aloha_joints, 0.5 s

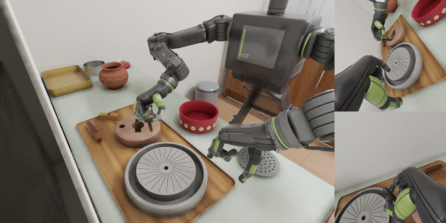R joints 77 34 -87 102 22 -66 139, 617 -58 143, 48 58 -66, 77 -63 1, 1, tips 18 33 107, 19 54 109, 6 45 62, -10 43 56, -22 42 51. L joints 74 43 -59 71 105 -74 -70, 591 209 163, 26 -9 -96, -4 99 -10, 47, tips 15 -4 124, 15 -89 126, 6 -44 74, -10 -40 67, -22 -39 60. Torso joints 336. Base. Camera 883 340 503, -55 -63 -55, -75 66 -1
[1.292, 0.748, -1.026, 1.240, 1.838, -1.290, -1.221, 0.49, 0.015, -0.004, 0.124, 0.015, -0.089, 0.126, 0.006, -0.044, 0.074, -0.010, -0.040, 0.067, -0.022, -0.039, 0.060, 1.347, 0.588, -1.519, 1.785, 0.387, -1.154, 2.421, 0.01, 0.018, 0.033, 0.107, 0.019, 0.054, 0.109, 0.006, 0.045, 0.062, -0.010, 0.043, 0.056, -0.022, 0.042, 0.051, 0.336, 0.000, 0.000, 0.000]

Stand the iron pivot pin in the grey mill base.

[1.293, 0.749, -1.026, 1.242, 1.838, -1.291, -1.219, 0.49, 0.015, -0.004, 0.124, 0.015, -0.089, 0.126, 0.006, -0.044, 0.074, -0.010, -0.040, 0.067, -0.021, -0.039, 0.059, 1.056, 0.328, -1.346, 1.531, -0.143, -0.901, 2.692, 0.00, 0.018, 0.046, 0.100, 0.022, 0.038, 0.097, 0.006, 0.045, 0.063, -0.010, 0.042, 0.056, -0.021, 0.041, 0.051, 0.335, 0.000, 0.000, 0.000]
